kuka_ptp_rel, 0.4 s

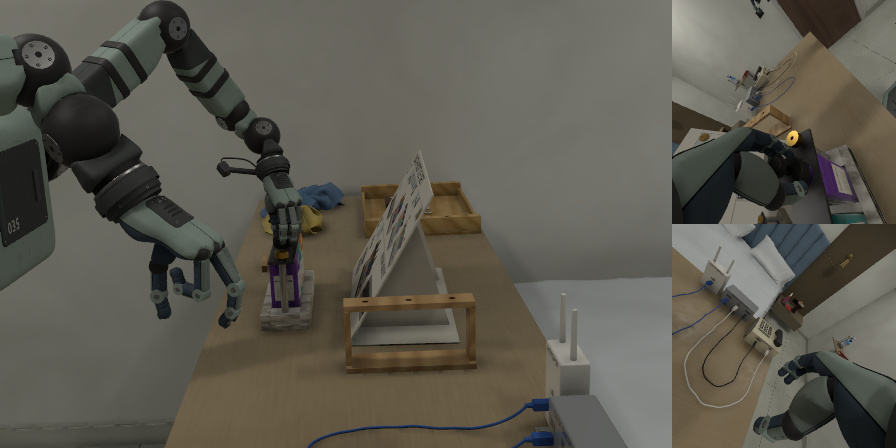R joints 162 61 35 115 68 -1 -35, 473 -362 307, -1 1 -100, 98 -19 -1, 55, tips 12 6 104, 20 73 105, 5 73 106, -8 34 56. L joints 141 34 -40 97 -49 -34 -79, 418 411 161, 0 0 -100, -55 84 0, 28, tips 13 -18 104, 20 -59 105, 5 -59 105, -8 -35 48. Torso joints 750. Base. Camera 709 -1155 603, -12 96 -26, 99 11 -5

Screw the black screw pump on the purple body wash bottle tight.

R: PTP_REL {A1 0.05, A2 0.05, A3 -0.01, A4 0.03, A5 0.03, A6 0.01, A7 -0.01}
R: GRIP(54.9)
L: PTP_REL {A1 -12.62, A2 2.37, A3 10.82, A4 -20.96, A5 -11.72, A6 -27.84, A7 -13.84}
L: GRIP(13.7)
L: SET_thumb({thumb_x -0.1, thumb_y 2.3, thumb_z 1.6})
L: SET_index({index_x 0.0, index_y -1.6, index_z 1.0})
L: SET_ring({ring_x 0.0, ring_y -0.9, ring_z -0.9})
